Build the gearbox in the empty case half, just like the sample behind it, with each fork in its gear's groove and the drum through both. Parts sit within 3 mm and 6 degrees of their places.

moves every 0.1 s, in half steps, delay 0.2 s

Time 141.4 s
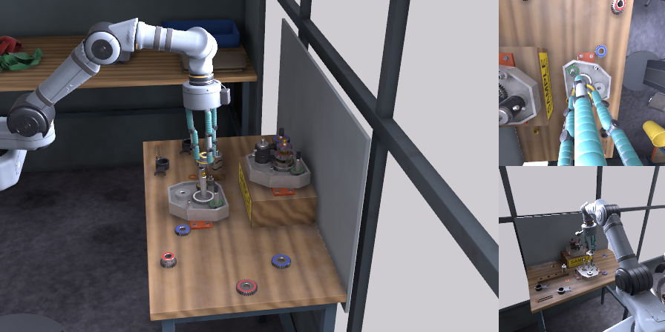C530 R476711635506599486437493423038e414634639

R499512498
R500506500
hold
hold
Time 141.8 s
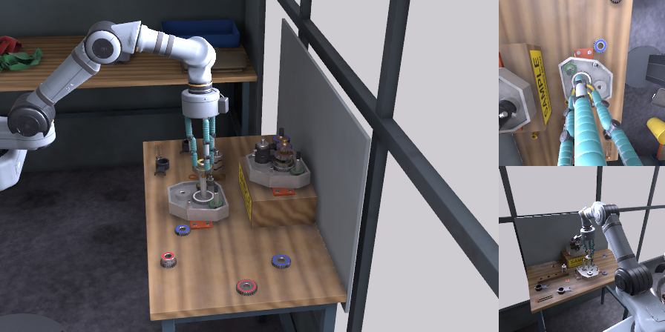C530 R476716636505599486435493424038e414634640

hold
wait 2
R499502498
R499508498498500501500
R500516500
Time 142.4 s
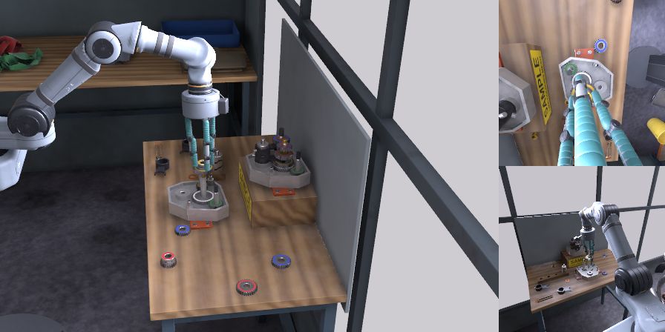C530 R476716636505599486435493424038e414634640

R500524500
R500530500
R500534500
R498548501
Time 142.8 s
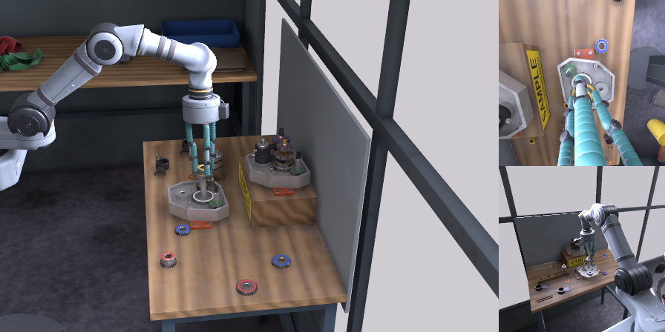C530 R476721635505599485435492424038e415636640

R500560500
R500558500
R500544500
R498526501
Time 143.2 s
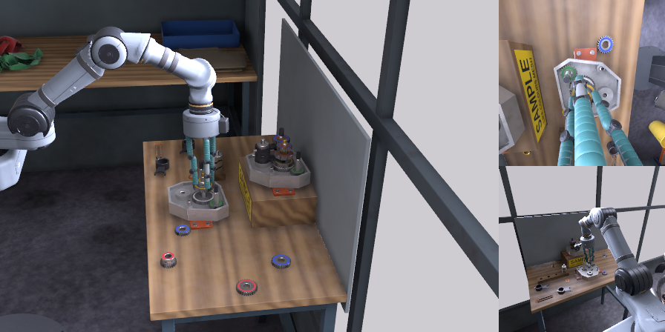C530 R476734635504599485435492424038e418639640

R498512501
R498504501
hold
hold
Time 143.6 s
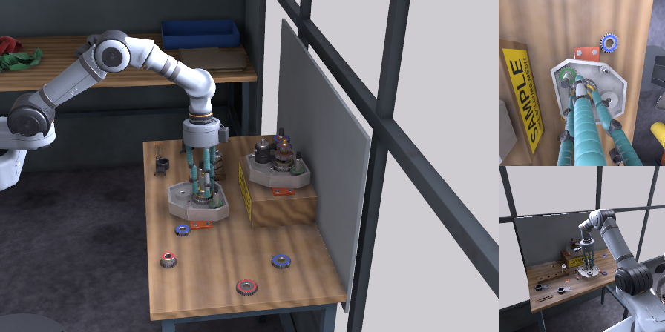C530 R476737636505599486435492424038e419640640

R500502500501500502510
R500502500501500502507
R500502500500500500500
hold
R500486500
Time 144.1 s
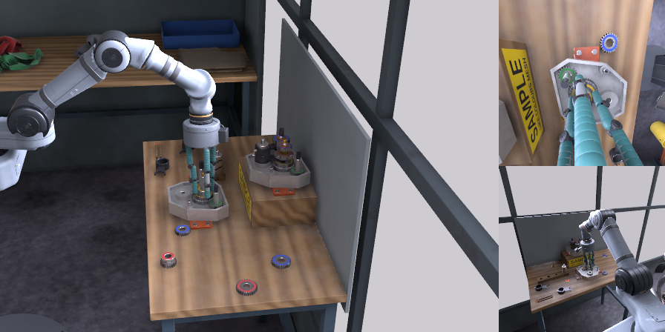C530 R476737636504599486435492424045e419640640

R500462500
R499432498
R500408500500498500500
R501402504500488503500
